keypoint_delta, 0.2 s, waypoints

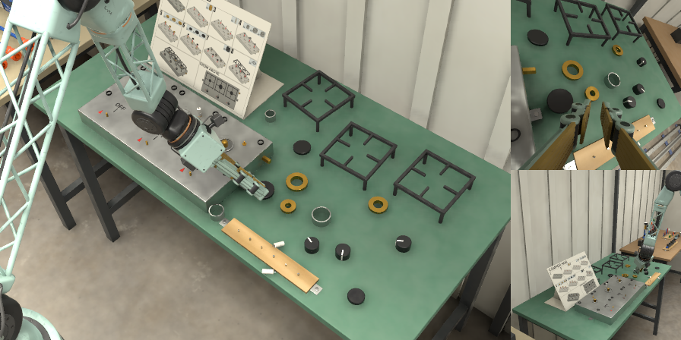R -83 1337 1027, 65 75 -12, 30 -40 -87, 21. Camera 1435, -5 78 63, 100 6 0

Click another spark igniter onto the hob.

R513505460500500516508500520
